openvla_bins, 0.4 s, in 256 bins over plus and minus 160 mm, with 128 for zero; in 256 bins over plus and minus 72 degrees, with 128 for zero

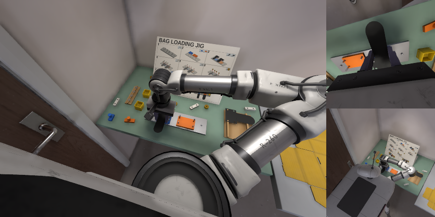R -7 48 565, 0 60 80, -96 -24 18, 39. Base. Camera 1375, 0 -59 -81

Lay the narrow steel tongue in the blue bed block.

128 130 130 129 128 128 0 128 128 128
